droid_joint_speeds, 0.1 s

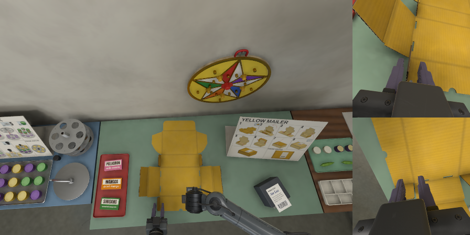R joints -7 27 -59 102 -26 -74 -3, 154 -71 120, 0 -1 -100, 100 1 0, 28. L joints -29 8 -62 61 59 4 33, 105 90 56, 77 1 -64, 1 -100 0, 28. Torso joints 704. Base. Head 0 69. Camera 216 0 1032, 36 0 -93, 0 -100 0

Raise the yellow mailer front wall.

[0.00, 0.00, 0.00, 0.00, 0.00, 0.00, 0.00, 0.71, 0.00, 0.00, 0.00, 0.00, 0.00, 0.00, 0.00, 1.00, 0.000, 0.000, 0.000, 0.00, 0.00, 0.00]
